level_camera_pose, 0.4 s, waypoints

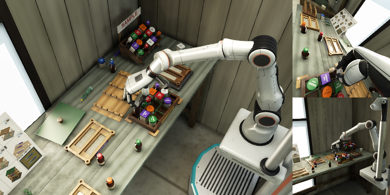R -56 1150 878, -2 100 -1, -98 -2 -20, 12, tips 21 48 176, 34 80 178, 9 82 177, -14 61 79, -31 59 72. Base. Camera 1288, -1 78 62, 100 1 0
R486787470498600499402498480012t500500500i500500500m500500500r500500500l500500500 B500500500

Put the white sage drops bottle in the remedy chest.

R486794470498600499402498480001t502516495i497491497m500494497l501500500
